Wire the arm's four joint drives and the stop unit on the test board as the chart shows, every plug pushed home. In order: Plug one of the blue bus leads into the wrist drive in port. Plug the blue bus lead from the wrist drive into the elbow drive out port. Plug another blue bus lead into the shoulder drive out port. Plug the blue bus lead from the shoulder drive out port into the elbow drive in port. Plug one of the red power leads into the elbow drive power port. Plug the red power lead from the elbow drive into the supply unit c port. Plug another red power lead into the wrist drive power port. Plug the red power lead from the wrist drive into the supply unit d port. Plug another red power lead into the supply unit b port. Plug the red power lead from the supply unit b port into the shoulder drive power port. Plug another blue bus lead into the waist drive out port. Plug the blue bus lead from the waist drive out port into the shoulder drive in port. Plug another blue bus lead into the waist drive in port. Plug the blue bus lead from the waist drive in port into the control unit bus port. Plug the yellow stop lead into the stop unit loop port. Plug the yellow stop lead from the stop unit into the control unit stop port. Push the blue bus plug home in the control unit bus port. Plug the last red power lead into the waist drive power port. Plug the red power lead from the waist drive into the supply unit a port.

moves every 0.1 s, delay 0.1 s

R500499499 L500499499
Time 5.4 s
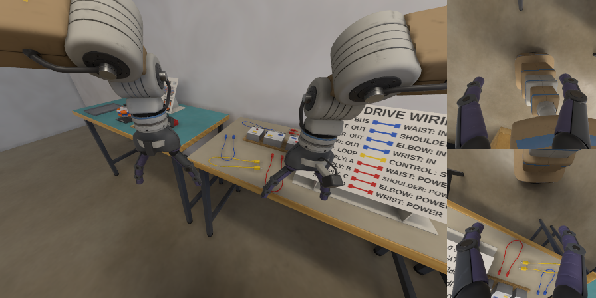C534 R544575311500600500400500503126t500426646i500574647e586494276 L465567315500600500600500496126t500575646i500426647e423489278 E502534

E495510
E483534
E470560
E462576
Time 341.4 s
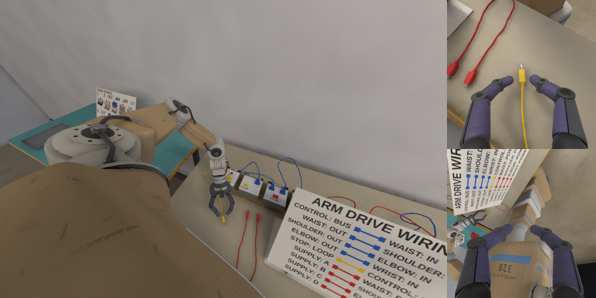C544 R605561219461591514508519402028t500477646i500522646e605498161 L499666320510582443402500482027t500522646i500479646e458562352 E550544

L499511496
L499508497501499500500t500496499i500505499
L500505498t500487495i500519493e506502499
L500503499t500495500i500504500
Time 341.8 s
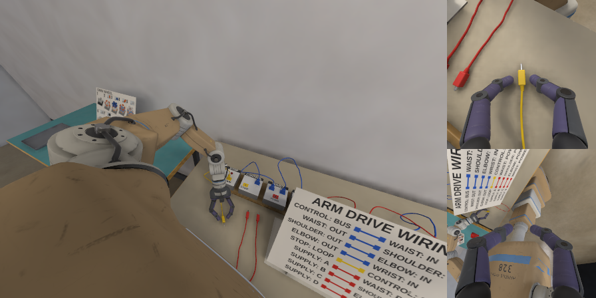C544 R605561219461591514508519402028t500477646i500522646e605498161 L499671318511582444402500481026t500521646i500479646e459566350 E550544

Lt500498501i500502501
L499500499t500498500i500504500
Lt500485493i500525488
Lt500472484i500541472
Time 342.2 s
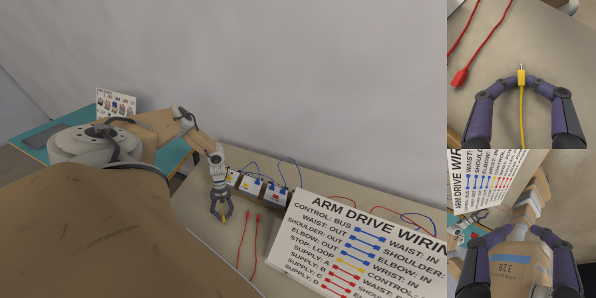C544 R605560219461591514508519402028t500477646i500522646e605498161 L499672318511582444402500480012t500514645i500486646e460566350 E550544

Lt500470482i500541470
Lt500470482
hold
hold
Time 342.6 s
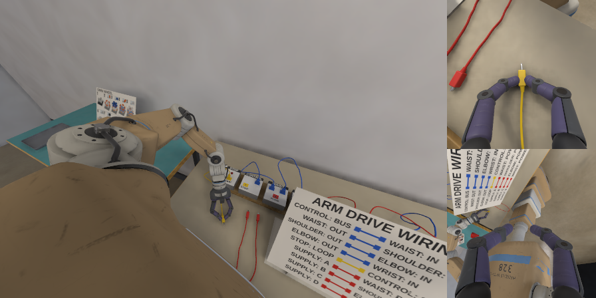C544 R605560219461591514508519402028t500477646i500522646e605498161 L499672318511582444402500480006t500513644i500490644e460566350 E550544

hold
L500487501
L502474503502502499500
L511467506509509497500
L523468508517516494500
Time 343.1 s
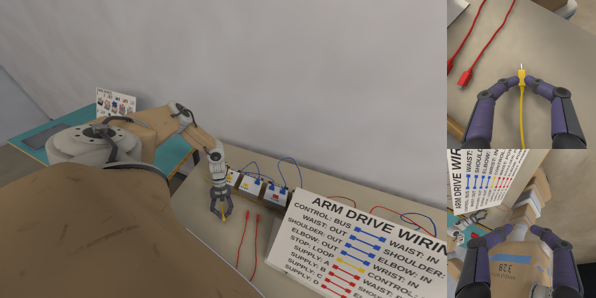C544 R605560219461591514508519402028t500477646i500522646e605498161 L499667319511583445402501481006t500512644i500490644e458563352 E550544

L535475508524521489500
L542480509527525484500e524480502
L536476514528525482500
L524468520529523482500
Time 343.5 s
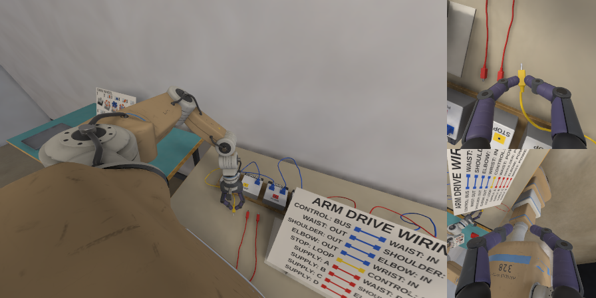C544 R605560219461591514508519402028t500477646i500522646e605498161 L513657324513595471402517513006t500512644i500490644e464553354 E550544

L512463527531519482500
L505464533532515482500
L504471533531509484500
L504480531529503487500e480510498
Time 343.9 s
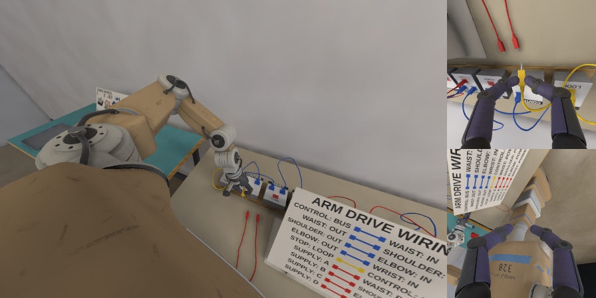C544 R605560219461591514508519402028t500477646i500522646e604498161 L521644334532595503416526548006t500512644i500490644e457545356 E550544

L504489523526496491500e498517498
L503496514523492494500e517519497
L504500509520490496500e528525495
L506501505517490497500e523543489
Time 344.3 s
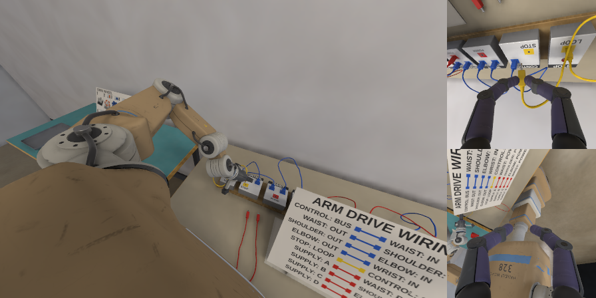C544 R605560219461591514508519402028t500477646i500522646e605498161 L524636347546578543420515558006t500512644i500490644e456550355 E550544

L506503504516489497500e509560482
L504508506517487497500e506556478
L501514506514488498500e515537481
L500517502508493499500
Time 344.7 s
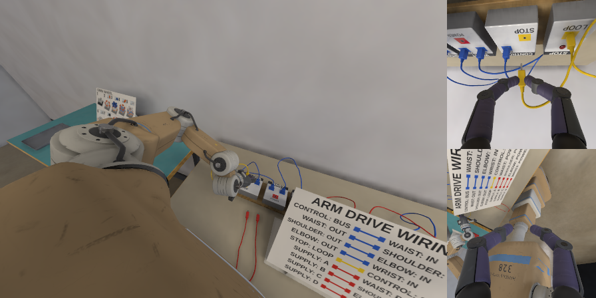C544 R605561219461591514508519402028t500477646i500522646e605498161 L526637351540563567412505548006t500512644i500490644e461570349 E550544

L500513500504497500500
L499506500
L498502499
hold
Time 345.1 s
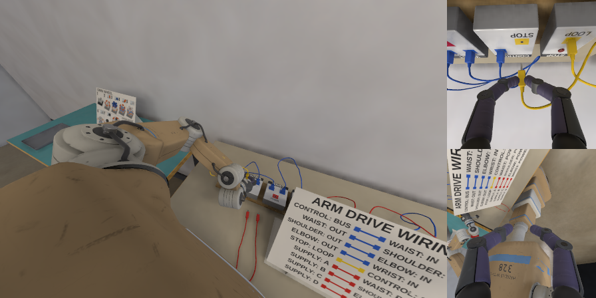C544 R605561219461591514508519402028t500477646i500522646e604498161 L526642352536557574409502542006t500512644i500490644e467575345 E550544

hold
hold
hold
hold
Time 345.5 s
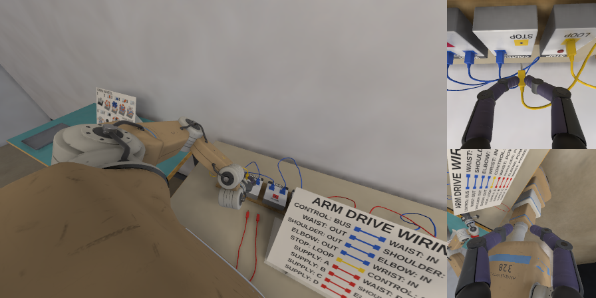C544 R605560219461591514508519402028t500477646i500522646e605498161 L526643352536557574409502542006t500512644i500490644e467575345 E550544

hold
hold
L499508499
L499516499500500501500
L500516499
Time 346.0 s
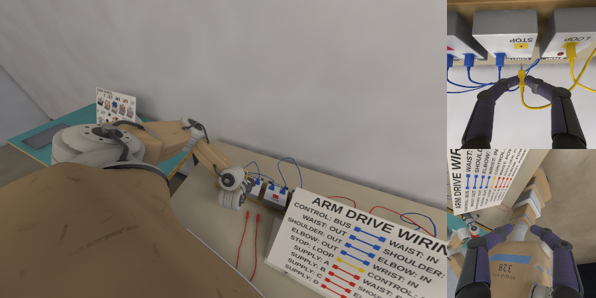C544 R605560219461591514508519402028t500477646i500522646e605498161 L526646352536557574409502542006t500512644i500490644e469574345 E550544

L499513499500500501500
L499510499
L499507499
L499505499
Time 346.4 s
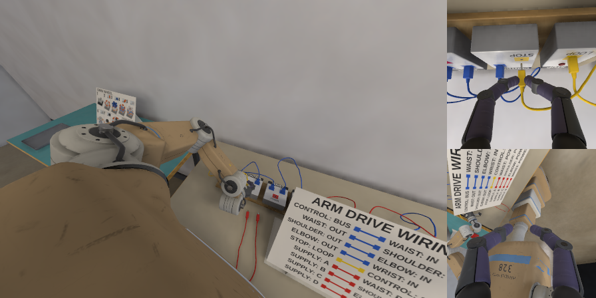C544 R605561219461591514508519402028t500477646i500522646e604498161 L526651352535557574409501542006t500512644i500490644e475574344 E550544

L498504500
L499504500
L499504500
hold
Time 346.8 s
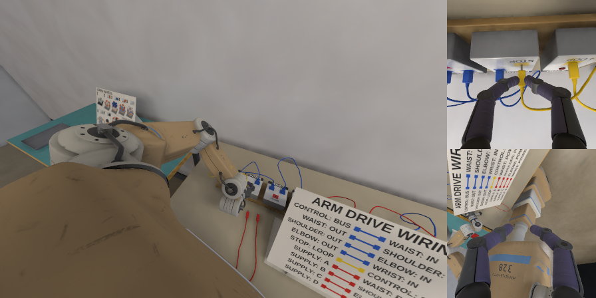C544 R605560219461591514508519402028t500477646i500522646e605498161 L526654352535557574409501542006t500512644i500490644e478574343 E550544

hold
hold
hold
hold
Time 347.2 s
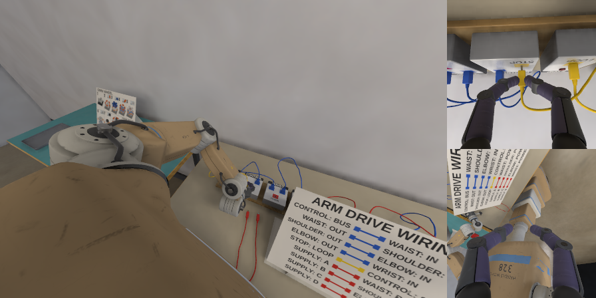C544 R605561220461591515508519402028t500477646i500522646e605498161 L526654352535557574409501542006t500512644i500490644e479574343 E550544

hold
L499505500
L500510502
L500510502
L500511502
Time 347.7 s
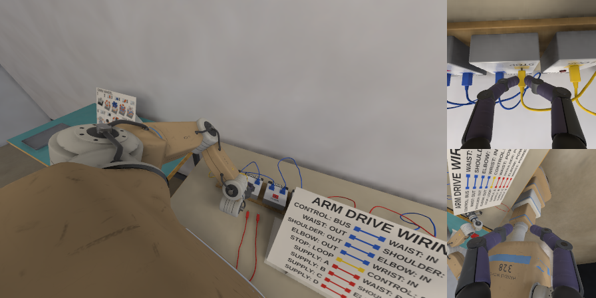C544 R605561220461591514508519402028t500477646i500522646e605498161 L527655352535557574409501542006t500512643i500490644e481574342 E550544

L499510503
L498506501
hold
L498506500
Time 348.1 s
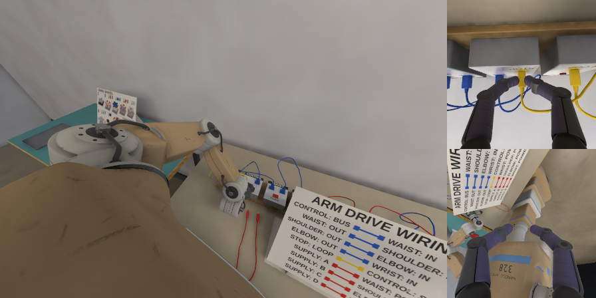C544 R606561220461591515508519402028t500477646i500522646e605498163 L527657353535556575409501542006t500512643i500490644e483574343 E550544

L499503499
L499501499
hold
hold
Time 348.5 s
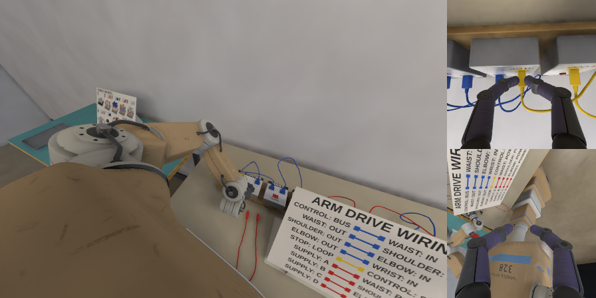C544 R605561220461591514508519402028t500477646i500522646e605498162 L527656353535557574409501542006t500512643i500490644e481574342 E550544

hold
L499499499
L499497499
hold
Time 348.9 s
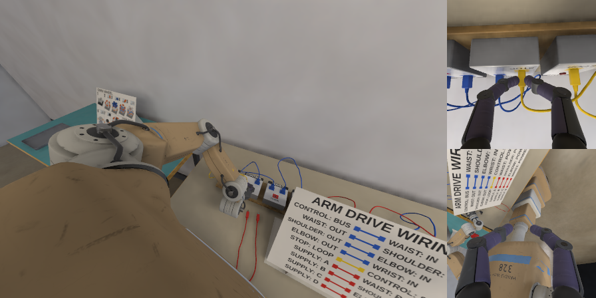C544 R605561220461591515508519402028t500477646i500522646e605498162 L527656352535557574409501542006t500512643i500490644e481574342 E550544

Lt500477488i500533480
L499499499t500492497i500513495
L499500500t500501500i500499500
L499501500t500503500i500497500
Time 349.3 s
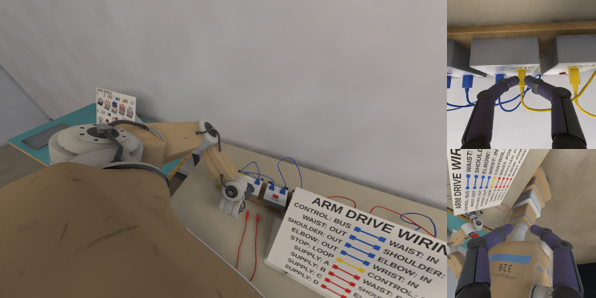C544 R605560219461591514508519402028t500477646i500522646e605498161 L526656352535557574409501542007t500513644i500490645e480574342 E550544

L499500500
L498498497
L496494493
L492487486
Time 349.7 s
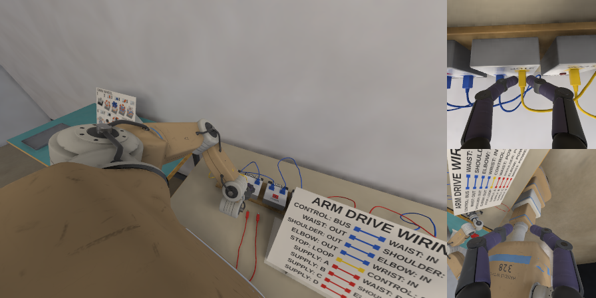C544 R605561219461591514508519402028t500477646i500522646e605498161 L526656352535557574409501542013t500516644i500487645e480574342 E550544

L489481479i500498500
L487477476500501500500t500502501i500496501
L488478478t500503502i500495502
L493486487t500504502i500495502
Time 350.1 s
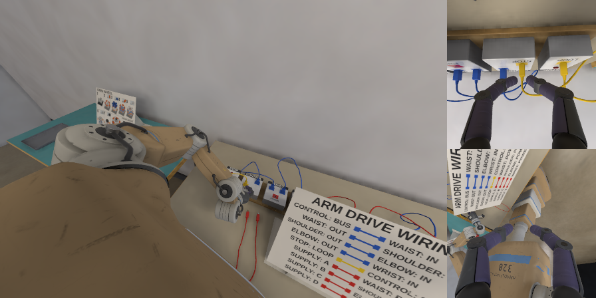C544 R605560219461591514508519402028t500477646i500522646e605498161 L523651345535558574409501542014t500516644i500486645e468580342 E550544

hold
L500498499
Lt500501500
L500498499500499500500t500502500i500498500
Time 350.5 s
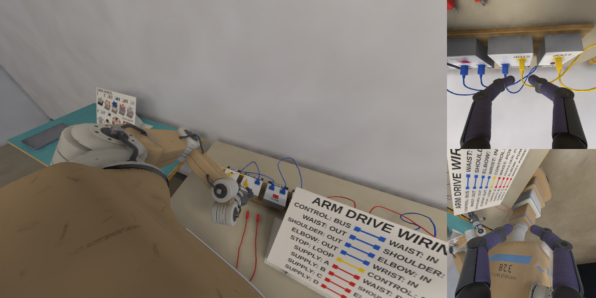C544 R605561220461591514508519402028t500477646i500522646e605498161 L521646341535558574410501543022t500520646i500481647e465582341 E550544

L507495500496497502500t500502500
L515492501492495504500i500498500
L518491503490495504500
L518491504489496504500
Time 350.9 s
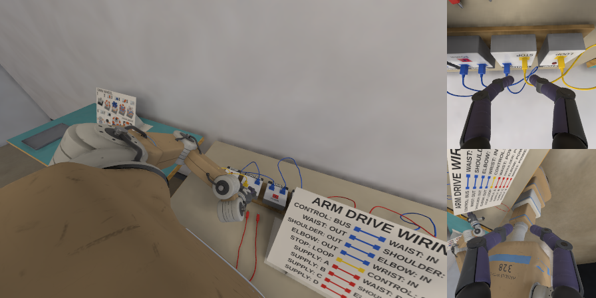C544 R605560219461591514508519402028t500477646i500522646e605498161 L524645341530563572408500539026t500522646i500479647e461586339 E550544

L517491506489497504500
L516492508488497504500
L515493509488498503500
L513495510488499503500
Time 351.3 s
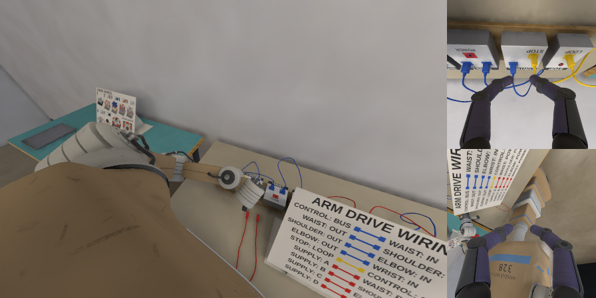C544 R605560219461591514508519402028t500477646i500522646e605498161 L532642343521577560406500533027t500522646i500479647e456598326 E550544

L512496512488500504500
L512497513487501505500
L511498514486502505500
L510500513487502505500
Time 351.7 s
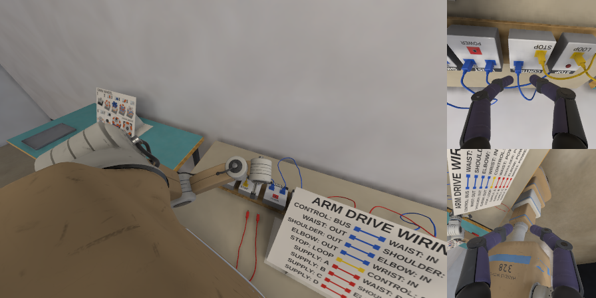C544 R605561220461591514508519402028t500477646i500522646e605498161 L538641348515589544405500532027t500522646i500479647e465606310 E550544

L506500507492501503500
hold
hold
hold
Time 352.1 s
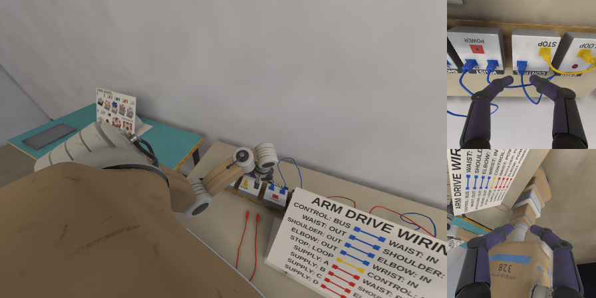C544 R605561219461591514508519402028t500477646i500522646e604498161 L540642351511594531406500534027t500522646i500479647e475605306 E550544

hold
hold
L499498501
hold
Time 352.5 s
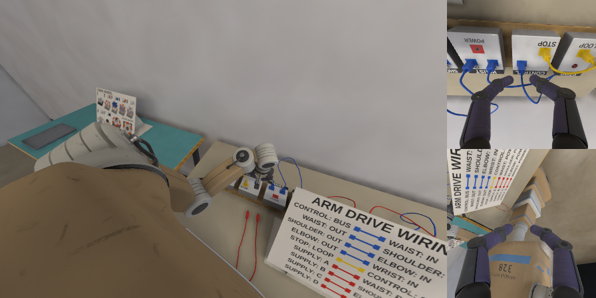C544 R605561219461591515508519402028t500477646i500522646e605498161 L540642351511594532406500534027t500522646i500479647e475605306 E550544

L499499500
hold
hold
hold
L499508503
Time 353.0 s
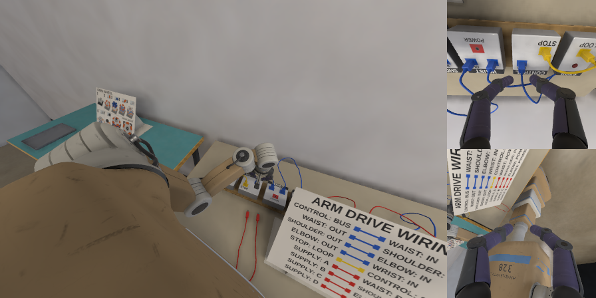C544 R605561219461591514508519402028t500477646i500522646e605498161 L540642352511594532406500534027t500522646i500479647e475605307 E550544

L500517506
L500520507
L500518507500501499500
L500515505500501499500
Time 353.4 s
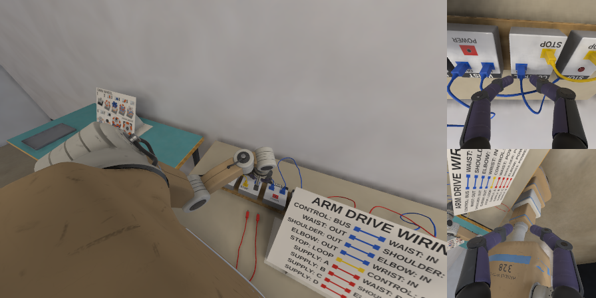C544 R605561219461591515508519402028t500477646i500522646e605498161 L541649354511594532406500534027t500522646i500479647e474605309 E550544

L500512504i500501500
L500508503t500494498i500509497
L499505502t500495500i500505500
L499502501i500504500
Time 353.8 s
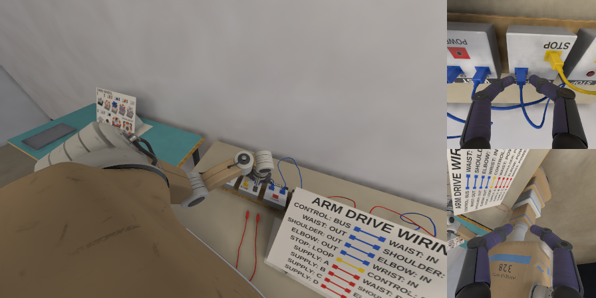C544 R605561219461591514508519402028t500477646i500522646e605498161 L542654356512594532406500535024t500521646i500480646e473604312 E550544

Lt500498501i500499501
Lt500496500i500498500
Lt500496500
Lt500495500i500498500
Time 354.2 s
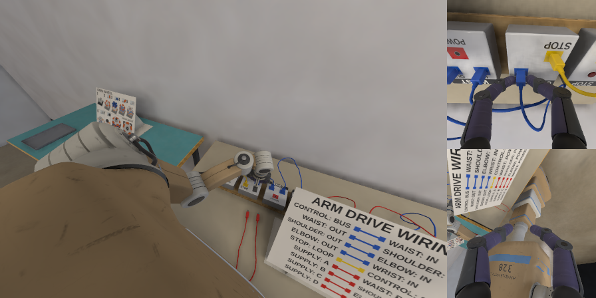C544 R605561219461591515508519402028t500477646i500522646e604498161 L542655356512594532406500535016t500516646i500483646e472604312 E550544

Lt500496498i500507498
Lt500485492i500525489
Lt500474484i500540476
Lt500469480i500544469
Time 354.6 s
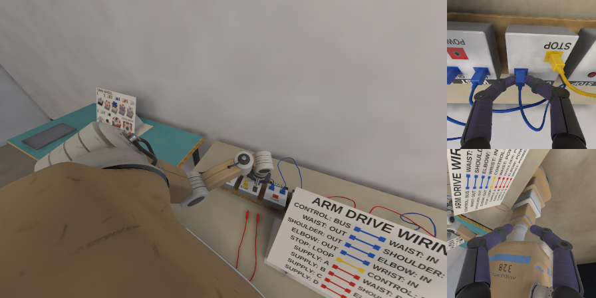C544 R605561219461591514508519402028t500477646i500522646e605498161 L542655356512594532406500535011t500512645i500485645e472604312 E550544

hold
Li500543470
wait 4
L499497499
hold
hold
hold
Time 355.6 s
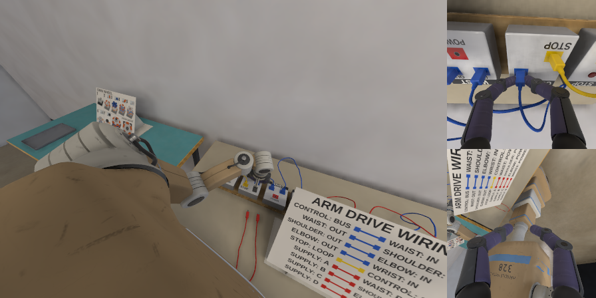C544 R605560219461591514508519402028t500477646i500522646e604498161 L542655356512594532406500535009t500511644i500486645e472604312 E550544

L499501500
L499504501
L499508502
L499511502
L498511501
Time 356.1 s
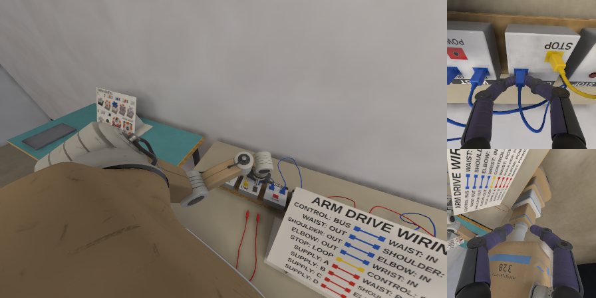C544 R605561220461591515508519402028t500477646i500522646e605498162 L542656357512594532406500535009t500511644i500486645e473604314 E550544

L497511500
L497510499
L497509498
L498505498
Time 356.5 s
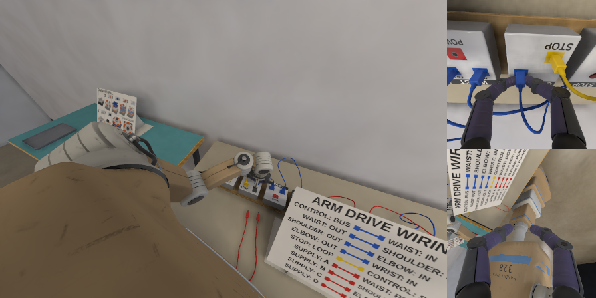C544 R606561220461591515508519402028t500477646i500522646e605498163 L542656357513594533406501535009t500511644i500486644e473604314 E550544

L498500498
hold
hold
hold
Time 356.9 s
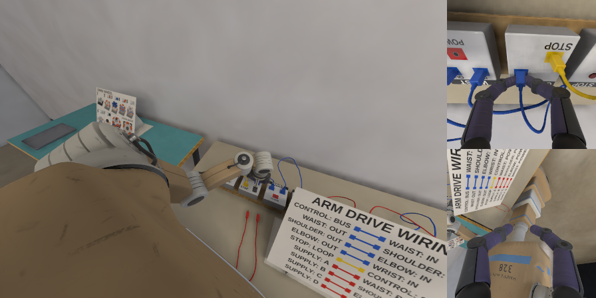C544 R605561220461591514508519402028t500477646i500522646e605498161 L542656356512594532406501535009t500512644i500486644e472604313 E550544

L499498498
L499496498
hold
Lt500476487i500535480
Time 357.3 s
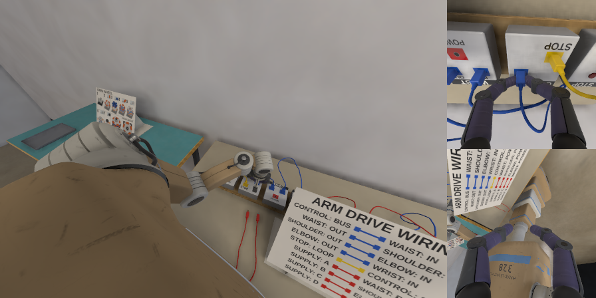C544 R605560219461591514508519402028t500477646i500522646e605498161 L542655356512594532406500535009t500512644i500486645e472604312 E550544

L499498499t500491496i500513495
L499500499t500501500i500499500
Lt500503500i500497500
L498499499t500503500i500496500
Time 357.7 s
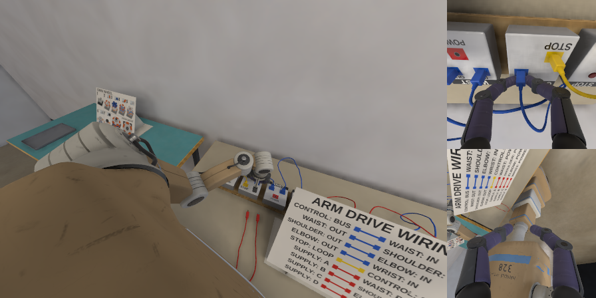C544 R605560219461591514508519402028t500477646i500522646e605498161 L542655356512594532406500535011t500513645i500485645e472604312 E550544

L498496498
L498491497
L496483494t500503500
L495474492t500504501i500498501
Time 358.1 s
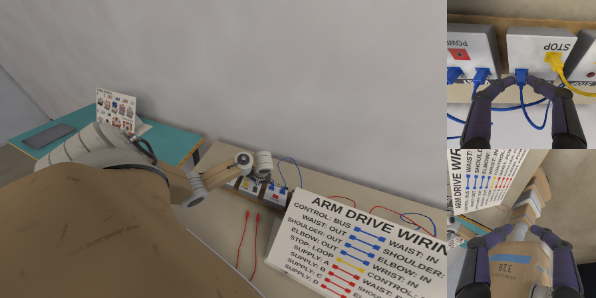C544 R605561219461591514508519402028t500477646i500522646e604498161 L541654355512594532406500535018t500516645i500482645e472604311 E550544

L495470490t500504501i500498501
L495471490t500503501i500498501
L497482494i500498501
L498493498t500502500
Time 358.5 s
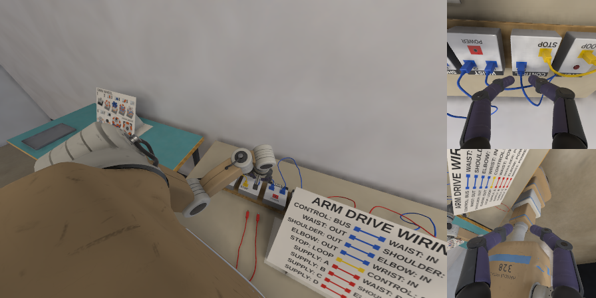C544 R605560219461591514508519402028t500477646i500522646e605498161 L540644352513594532406501535023t500520645i500480646e474606306 E550544

hold
Lt500501500
hold
L499499500
L498497495501501499500i500499500
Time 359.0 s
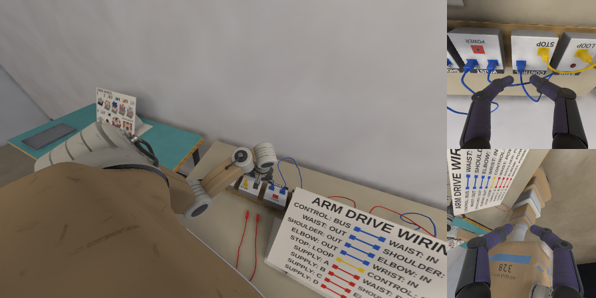C544 R605561219461591514508519402028t500477646i500522646e605498161 L540641351512594532406500535027t500522646i500479647e475606305 E550544

L496494486503502498500
L496491480508506495500
L498488479514512491500
L500486480516516488500
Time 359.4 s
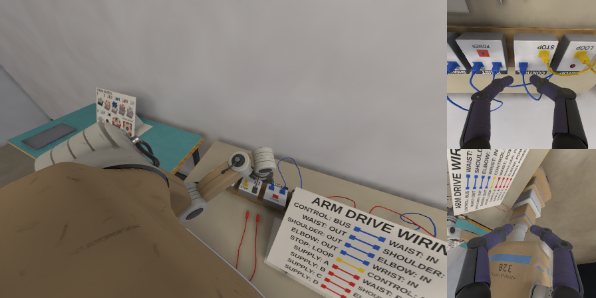C544 R605561219461591514508519402028t500477646i500522646e604498161 L539639347515592535407501537027t500522646i500478647e470608304 E550544

L501486482515518488500
L500494478510517490500
L496506471504513494500
L491517466499507498500
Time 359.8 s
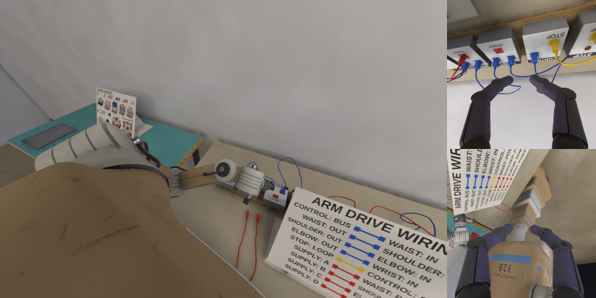C544 R605560220461591515508519402028t500477646i500522646e605498161 L540633337541577549420504560028t500522646i500478647e453602320 E550544

L486526464496501500500
L486532466495496502500
L491534470497493503500
L496533475501493503500
